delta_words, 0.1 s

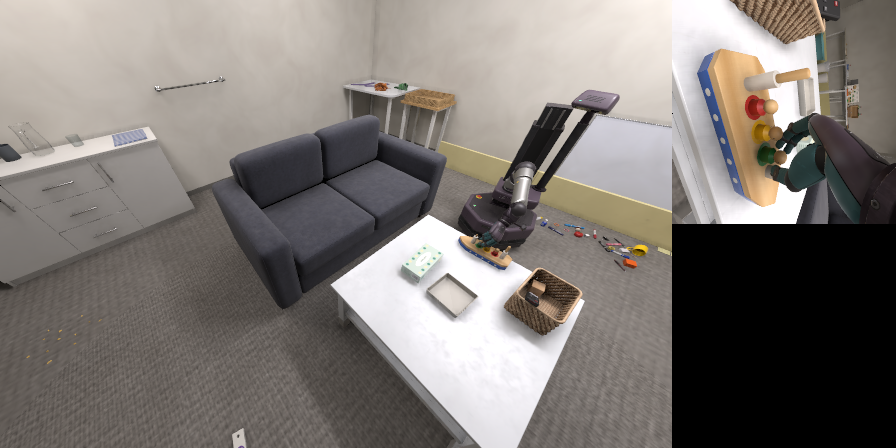R 795 951 871, -50 82 26, -40 4 -91, 25, tips 15 25 124, 24 65 125, 6 64 125, -10 42 57, -22 41 51. Base. Camera 1475, -2 67 74, 100 3 0

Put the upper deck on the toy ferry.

R up 1 open 4t500501500i500505500m500504500r500499504l500499504 B500500500
